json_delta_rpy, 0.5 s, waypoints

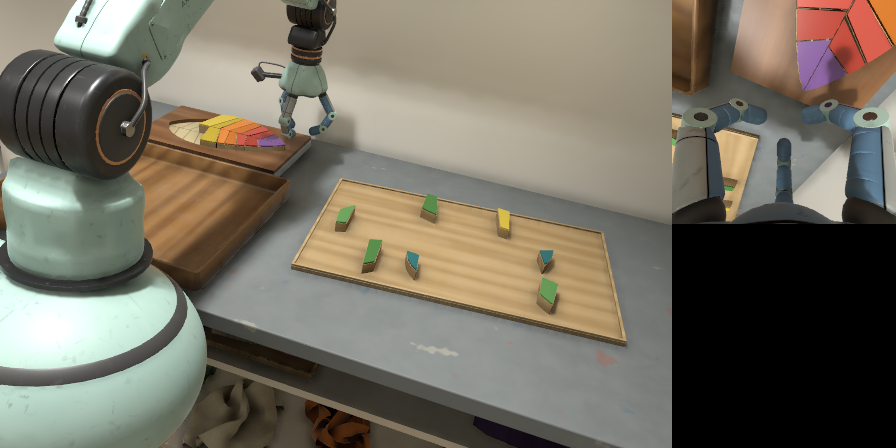R 591 -6 80, -3 2 -100, 100 -9 -3, 42, tips 0 -29 132, 25 14 132, -25 15 133. Base. Camera -535 -459 600, 82 25 -51, 35 -93 10

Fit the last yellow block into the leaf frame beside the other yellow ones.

{"arm": {"position": {"x": -27.0, "y": -194.5, "z": 0.5}, "rotation": {"roll": -0.3, "pitch": -1.0, "yaw": 6.9}, "grip": 0.30, "thumb": {"thumb_x": 0.0, "thumb_y": 0.1, "thumb_z": 0.0}, "index": {"index_x": -0.2, "index_y": 0.4, "index_z": 0.1}, "middle": {"middle_x": 0.1, "middle_y": 0.0, "middle_z": 0.1}}}
